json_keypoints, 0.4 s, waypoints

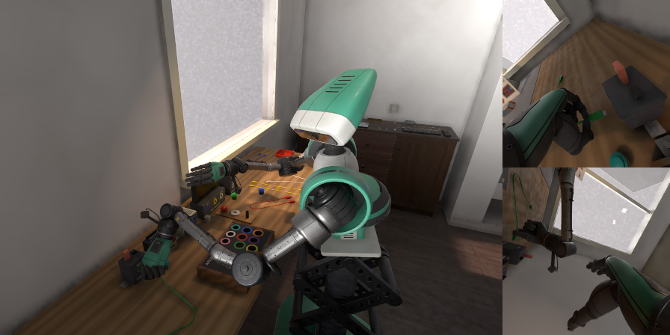R 565 64 278, 90 40 -13, -34 87 35, 96, tips 15 -12 123, 21 106 124, 4 106 125, -13 107 122, -28 104 102. L 604 314 42, 3 -1 -100, -12 -99 0, 0, tips 17 -38 106, 20 -53 108, 6 -44 64, -10 -41 57, -21 -40 52. Base. Camera 131 903 746, 21 -89 -41, -97 -23 0
{"right": {"points": [456.6, 15.7, 293.8, 584.8, 13.5, 257.5, 545.5, 115.0, 297.8], "thumb": [15.0, -12.1, 123.0], "index": [21.1, 105.7, 124.2], "middle": [4.0, 106.4, 125.3], "ring": [-12.5, 106.8, 121.6], "little": [-28.1, 104.4, 102.2]}, "left": {"points": [600.0, 315.6, 161.6, 602.8, 304.6, 41.7, 605.2, 324.4, 41.6], "thumb": [17.5, -37.9, 106.2], "index": [19.6, -53.2, 108.0], "middle": [6.4, -43.8, 64.0], "ring": [-10.1, -41.0, 57.0], "little": [-21.3, -40.4, 51.9]}, "base": [0.0, 0.0, 0.000]}

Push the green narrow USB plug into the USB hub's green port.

{"right": {"points": [456.5, 15.8, 293.8, 584.7, 13.6, 257.5, 545.3, 115.0, 297.8], "thumb": [14.9, -12.0, 123.1], "index": [21.1, 105.6, 124.3], "middle": [3.9, 106.3, 125.3], "ring": [-12.6, 106.7, 121.6], "little": [-28.2, 104.3, 102.2]}, "left": {"points": [599.1, 315.5, 159.5, 605.0, 303.7, 39.8, 607.1, 323.6, 39.7], "thumb": [18.6, -44.3, 103.1], "index": [20.5, -46.2, 103.9], "middle": [6.4, -45.0, 62.8], "ring": [-10.0, -42.7, 55.8], "little": [-21.1, -40.8, 51.4]}}
